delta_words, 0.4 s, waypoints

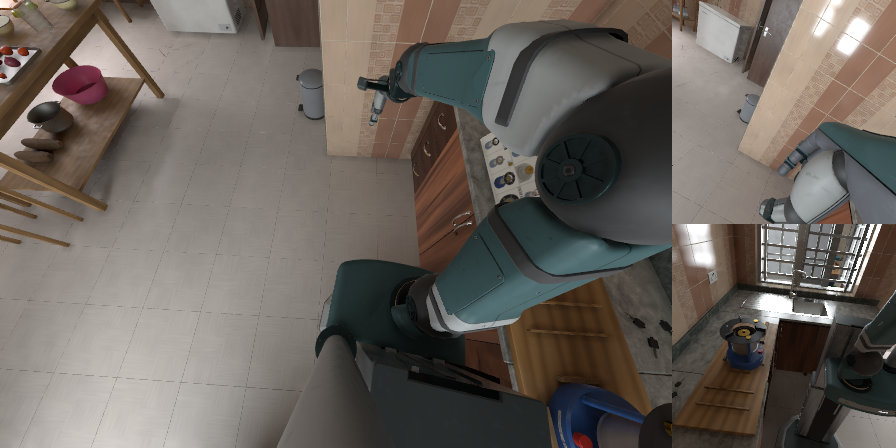R 105 460 526, -22 98 2, 16 1 99, 19, tips 15 23 125, 15 71 125, 6 43 74. Base. Head 12 67. Camera 831, 0 92 39, 100 0 0

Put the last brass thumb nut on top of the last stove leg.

R up 1 near 2 tipaway 0 close 1t501500500i500500500m500500500 B503500485
